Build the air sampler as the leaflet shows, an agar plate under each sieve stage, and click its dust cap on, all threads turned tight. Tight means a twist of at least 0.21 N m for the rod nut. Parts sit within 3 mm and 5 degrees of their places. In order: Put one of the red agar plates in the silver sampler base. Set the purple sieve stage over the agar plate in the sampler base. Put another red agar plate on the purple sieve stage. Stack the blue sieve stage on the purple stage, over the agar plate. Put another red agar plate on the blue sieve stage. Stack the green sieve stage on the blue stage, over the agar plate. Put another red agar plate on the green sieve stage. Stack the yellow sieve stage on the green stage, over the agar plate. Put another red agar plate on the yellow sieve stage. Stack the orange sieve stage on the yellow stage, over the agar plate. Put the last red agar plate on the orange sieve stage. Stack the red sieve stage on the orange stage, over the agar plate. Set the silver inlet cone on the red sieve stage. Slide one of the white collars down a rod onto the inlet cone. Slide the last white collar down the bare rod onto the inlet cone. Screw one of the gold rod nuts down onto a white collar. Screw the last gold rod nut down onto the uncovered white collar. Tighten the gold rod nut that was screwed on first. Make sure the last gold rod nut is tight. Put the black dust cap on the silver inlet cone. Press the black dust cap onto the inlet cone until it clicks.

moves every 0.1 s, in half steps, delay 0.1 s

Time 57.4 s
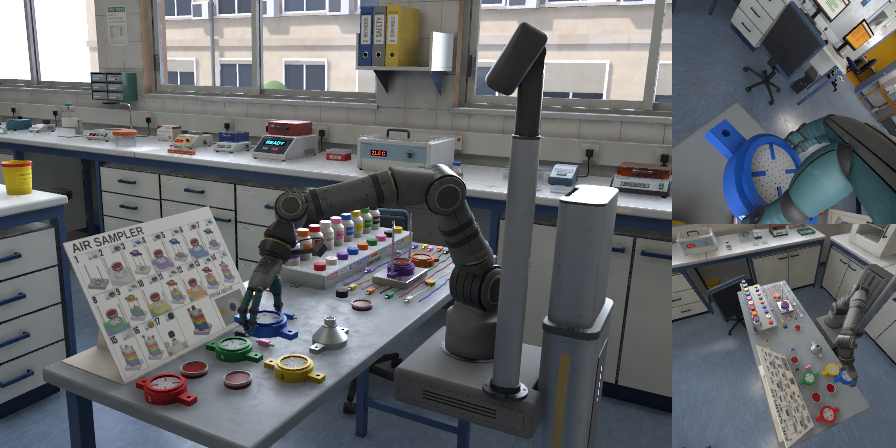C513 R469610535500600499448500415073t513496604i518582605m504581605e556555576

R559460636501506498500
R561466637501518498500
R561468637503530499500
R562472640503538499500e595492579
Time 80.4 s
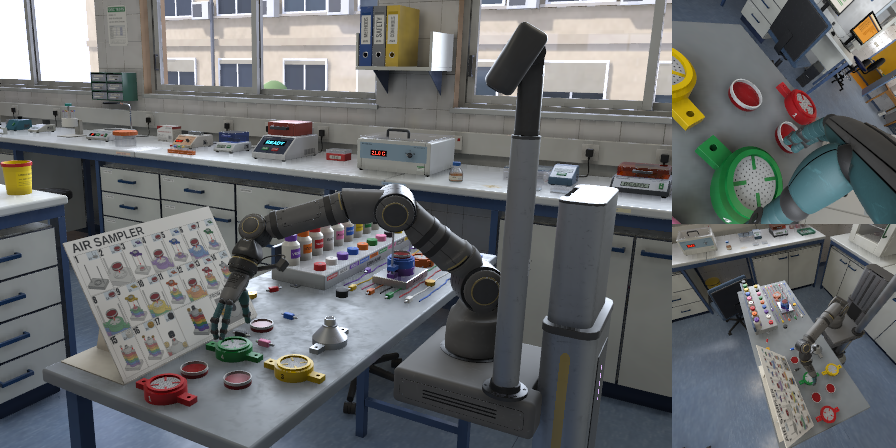C513 R447633571500600501453501411081t513490603i518588604m503590605e532569589

R499546502
R502538501
R500526500
hold
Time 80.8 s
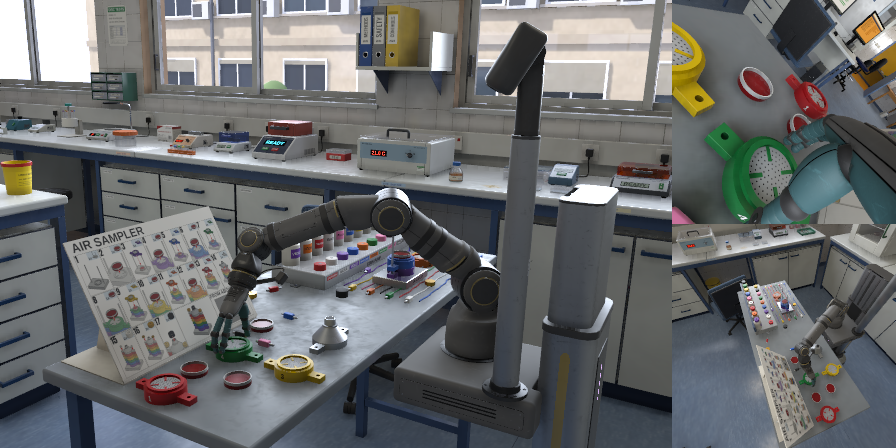C513 R446641571501600500454500411081t513490603i518588604m503590605e530572590

R501504503
R501500503
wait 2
Rt500504501i500499500m500495500
hold
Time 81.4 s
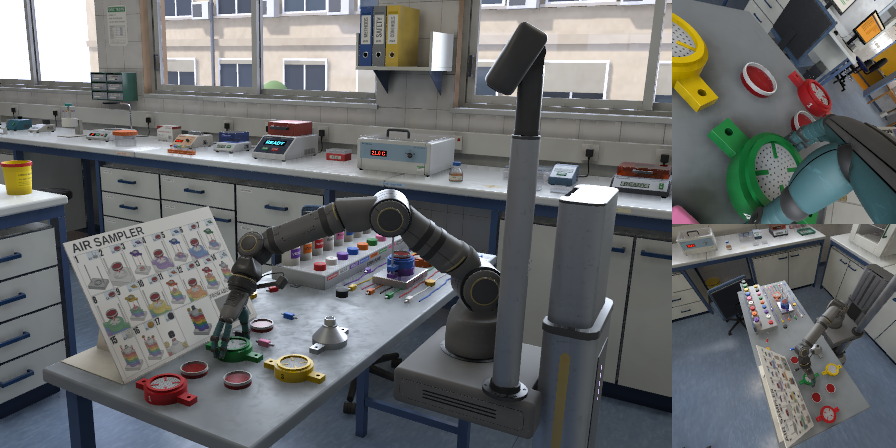C513 R446642571500600500454500411081t513490603i518589604m503589605e530572590

Rt500506501m500495500
Rt500507500m500495500
Rt500501500m500495500
Rm500499500
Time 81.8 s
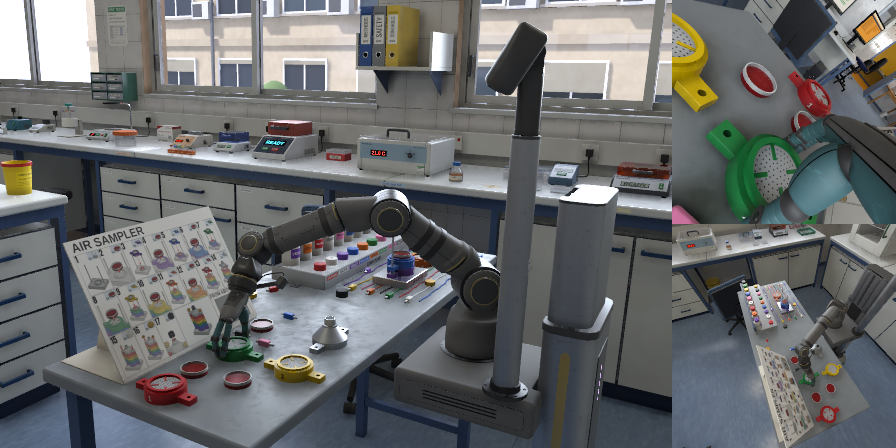C513 R446642571500600500454500411077t513495604i517586605m503583605e530572590

Rt500506501i500498500
Rt500513502i500496501m500499500
Rt500514502i500496501m500497500
hold
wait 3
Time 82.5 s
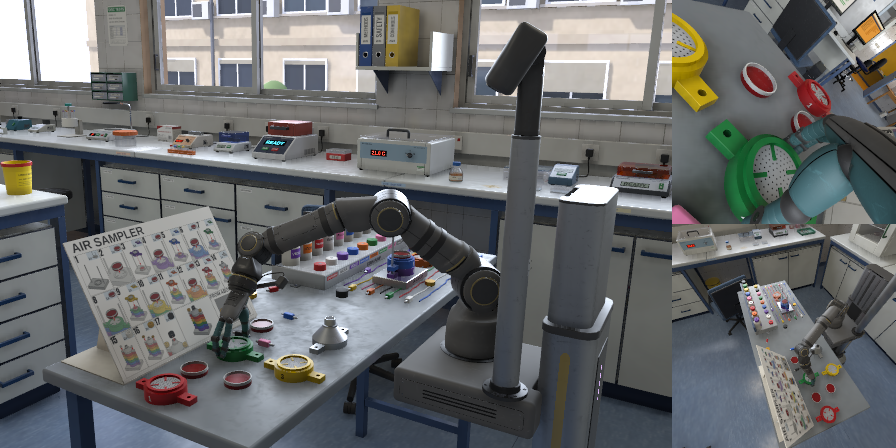C513 R446642571500600500454500411076t513495604i518585605m503582605e530572590

hold
R500502500
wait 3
Rt500509501i500497501
Rt500503500i500499500m500499500
Rt500499500i500501500m500501500
R501500503t500499500m500502500
Rt500499500i500502499m500503500
Rt500498500m500503500
Rt500495499m500506500
